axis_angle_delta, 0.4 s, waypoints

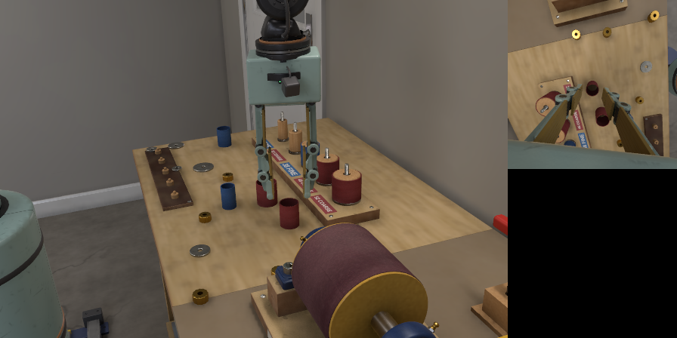R -128 -600 888, 0 0 -100, 34 94 0, 53. Base. Camera -930 -314 1300, 88 -24 -41, -29 -95 -6

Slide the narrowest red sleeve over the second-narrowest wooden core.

position: 0.0 0.0 -3.4; rotation: 0.92 -0.38 -0.11 0.1
base: 0.0 0.0 0.0
